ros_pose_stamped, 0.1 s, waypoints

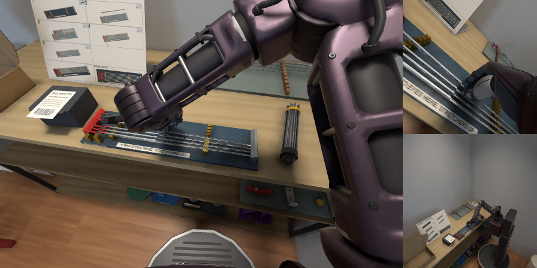R 414 109 792, 1 3 -100, 99 -11 1, 1, tips 13 32 104, 20 46 106, 5 45 105, -9 34 52, -18 33 47. Base. Head 2 52. Camera 125 2 1147, 62 2 -79, 4 -100 0
pose: {position: {x: 0.4137, y: 0.1094, z: 0.7921}, orientation: {x: -0.744, y: -0.668, z: -0.013, w: 0.007}}
gripper: {position: 0.0012}
thumb: {thumb_x: 0.0130, thumb_y: 0.0317, thumb_z: 0.1044}
index: {index_x: 0.0204, index_y: 0.0459, index_z: 0.1059}
middle: {middle_x: 0.0053, middle_y: 0.0451, middle_z: 0.1046}
ring: {ring_x: -0.0087, ring_y: 0.0340, ring_z: 0.0523}
little: {little_x: -0.0176, little_y: 0.0331, little_z: 0.0473}
base: {forward: 0.0000, left: 0.0000, turn_left: 0.000}
head: {pan: 0.035, tilt: 0.907}

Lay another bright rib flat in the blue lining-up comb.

pose: {position: {x: 0.4140, y: 0.1097, z: 0.7939}, orientation: {x: -0.737, y: -0.676, z: -0.002, w: 0.002}}
gripper: {position: 0.0000}
thumb: {thumb_x: 0.0126, thumb_y: 0.0342, thumb_z: 0.1029}
index: {index_x: 0.0198, index_y: 0.0432, index_z: 0.1044}
middle: {middle_x: 0.0051, middle_y: 0.0443, middle_z: 0.1040}
ring: {ring_x: -0.0089, ring_y: 0.0341, ring_z: 0.0521}
little: {little_x: -0.0181, little_y: 0.0331, little_z: 0.0481}
base: {forward: -0.0002, left: -0.0001, turn_left: 0.000}
